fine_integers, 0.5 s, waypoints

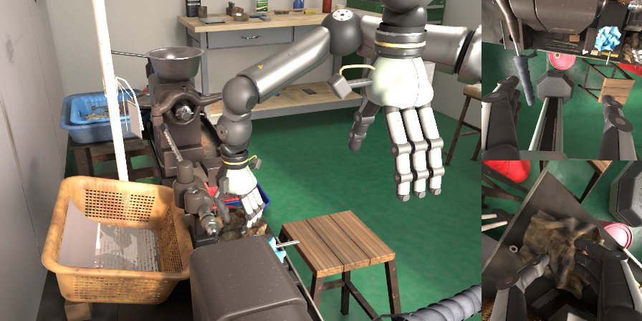R 580 -445 771, 0 0 -100, -66 76 0, 39, tips 0 -29 145, 23 28 147, 0 27 147, -23 28 147. L 481 -64 1081, 0 0 -100, 0 -100 0, 126, tips 0 76 145, 23 -74 147, 0 -74 147, -23 -74 147. Camera 832 394 1342, -27 -86 -43, -95 31 -2
58050,-44461,77144,-10993,29428,77,3910,0,-2938,14512,2303,2775,14656,0,2742,14660,-2303,2769,14662,48111,-6381,108085,-31395,11,29,12610,0,7575,14485,2303,-7408,14653,0,-7408,14653,-2303,-7408,14653

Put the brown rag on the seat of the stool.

58020,-44462,76030,-10994,29427,73,4006,0,-3016,14508,2303,2812,14663,0,2779,14667,-2303,2805,14670,48117,-6387,108072,-31401,13,19,12610,0,7575,14485,2303,-7408,14653,0,-7408,14653,-2303,-7408,14653
